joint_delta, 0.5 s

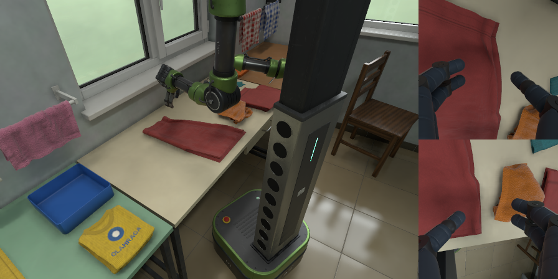R joints -46 -7 105 14 -88 103, 355 18 330, 32 -28 -91, 46 -79 40, 60, tips 0 -39 146, 12 38 147, -12 38 147. L joints 7 -4 96 47 -63 98, 536 191 322, 31 -5 -95, 49 -85 21, 59, tips 0 39 146, 12 -38 147, -12 -38 146. Torso joints 794. Base. Camera -524 723 979, 64 -45 -62, -60 -80 -3

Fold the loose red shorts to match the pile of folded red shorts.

R501500500500500499501t500500500i500500500m500499500 L499501499499500501501i500500500m500501500 B489512646
